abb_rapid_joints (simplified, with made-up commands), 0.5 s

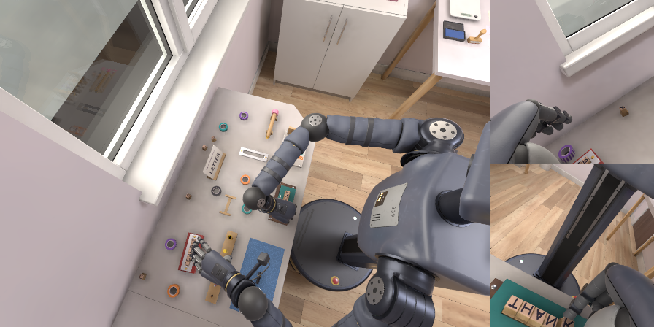R joints 78 -7 -94 71 115 -103 -103, 362 71 829, -2 -17 -99, -99 -11 4, 4, tips 15 32 124, 16 57 125, 7 45 63, -10 42 56, -22 42 51. L joints 5 45 11 126 47 -67 22, 519 321 933, 36 -22 -91, -93 1 -37, 96, tips 15 12 123, 21 -106 124, 4 -106 125, -13 -107 122, -28 -104 102. Torso joints 623. Base. Camera 407 282 1720, 18 -32 -93, -90 -44 -2
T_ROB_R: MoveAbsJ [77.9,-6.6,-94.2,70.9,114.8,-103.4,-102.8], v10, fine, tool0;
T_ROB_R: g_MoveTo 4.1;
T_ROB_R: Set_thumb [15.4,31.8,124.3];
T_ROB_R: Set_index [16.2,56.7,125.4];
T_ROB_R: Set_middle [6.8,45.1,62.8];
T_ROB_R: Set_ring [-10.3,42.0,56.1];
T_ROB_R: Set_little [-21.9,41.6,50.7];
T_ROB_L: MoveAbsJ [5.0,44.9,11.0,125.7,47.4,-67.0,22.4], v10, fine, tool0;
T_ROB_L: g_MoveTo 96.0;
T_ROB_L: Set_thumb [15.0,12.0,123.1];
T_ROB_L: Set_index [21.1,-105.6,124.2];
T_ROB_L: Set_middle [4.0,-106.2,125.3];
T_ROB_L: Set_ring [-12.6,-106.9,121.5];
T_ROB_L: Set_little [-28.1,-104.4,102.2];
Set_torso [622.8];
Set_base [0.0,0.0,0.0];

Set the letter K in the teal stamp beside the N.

T_ROB_R: MoveAbsJ [76.9,-6.4,-94.6,70.5,113.9,-103.0,-103.5], v30, fine, tool0;
T_ROB_R: g_MoveTo 0.0;
T_ROB_R: Set_thumb [16.9,43.2,120.4];
T_ROB_R: Set_index [18.0,45.4,121.4];
T_ROB_R: Set_middle [6.7,44.5,63.3];
T_ROB_R: Set_ring [-10.1,41.9,56.3];
T_ROB_R: Set_little [-21.4,41.2,51.5];
